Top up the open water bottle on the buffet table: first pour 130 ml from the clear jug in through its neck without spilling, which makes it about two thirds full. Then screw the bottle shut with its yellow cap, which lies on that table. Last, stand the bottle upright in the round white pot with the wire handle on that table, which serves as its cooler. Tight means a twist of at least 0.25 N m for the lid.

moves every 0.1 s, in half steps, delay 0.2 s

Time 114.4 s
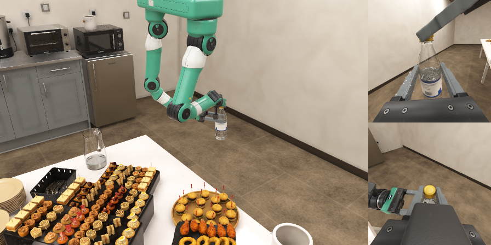C527 R554677643529550582594500467030e494643549 L557696639594504466466500406056e457650659

hold
hold
hold
hold
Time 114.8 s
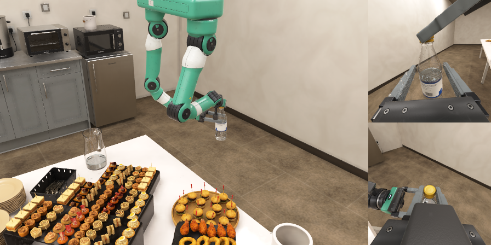C527 R554677643529550581594500467030e494643549 L557696639594503466466500406079e457650659

hold
hold
L490500504502500502500
L476500509504500506500
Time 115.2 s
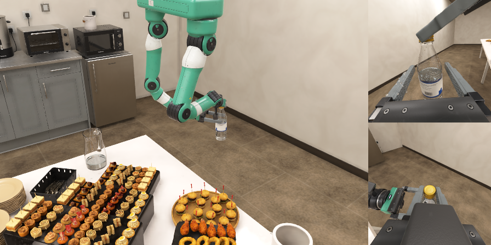C527 R554677643529550581594500467030e494643549 L557696639594504466466500406080e457650659

R510498494500504500500 L451502518506500512500
R526498489500508500500 L431502528505500516500
R555496474500518500500 L427502529505500518500
R585494461500530500500 L435502526505500516500
